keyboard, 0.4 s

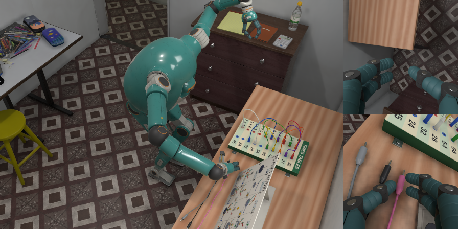R 305 1408 1002, 46 65 61, 88 -43 -20, 13, tips 0 -15 145, 12 15 146, -12 15 146. L 484 1115 1720, 30 86 -41, -81 46 38, 22, tips 0 20 145, 12 -19 146, -12 -19 147. Base. Camera 2193, 0 72 69, 100 0 0

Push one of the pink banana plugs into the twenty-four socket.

R> d1 f11 w1 x12 thumb 0 4 1 index 0 -4 1 middle 0 -4 1 L> x1
